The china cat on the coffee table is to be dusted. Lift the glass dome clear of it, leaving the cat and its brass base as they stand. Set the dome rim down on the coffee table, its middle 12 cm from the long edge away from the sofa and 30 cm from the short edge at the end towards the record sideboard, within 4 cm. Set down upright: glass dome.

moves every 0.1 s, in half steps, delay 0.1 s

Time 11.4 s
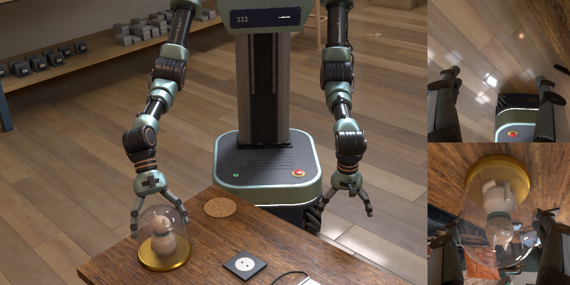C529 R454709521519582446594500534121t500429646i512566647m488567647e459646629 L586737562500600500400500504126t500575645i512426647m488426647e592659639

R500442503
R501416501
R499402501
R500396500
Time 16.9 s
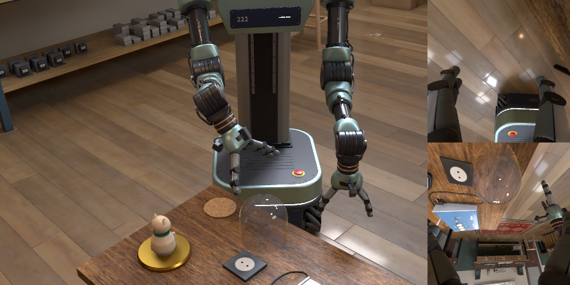C529 R521682532549582470552500585126t500398626i512602629m488602629e490648629 L586737562500600500400500504126t500575645i512426647m488426647e592659639

hold
hold
hold
hold
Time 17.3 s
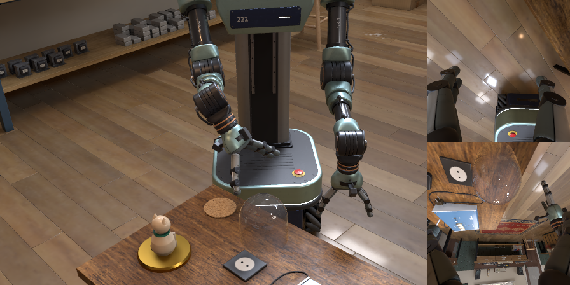C529 R521682532549582470552500585126t500398626i512602629m488602629e490648629 L586737562500600500400500504126t500575645i512426647m488426647e592659639

hold
hold
hold
hold
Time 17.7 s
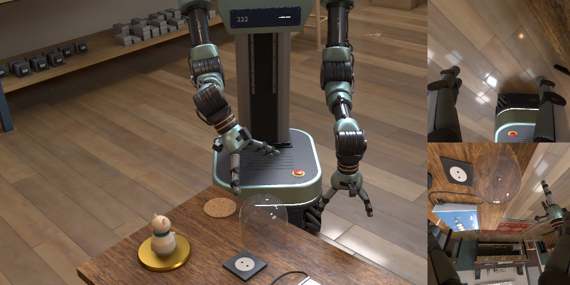C529 R521682532549582470552500585126t500398626i512602629m488602629e490648629 L586737562500600500400500504126t500575645i512426647m488426647e592659639

done
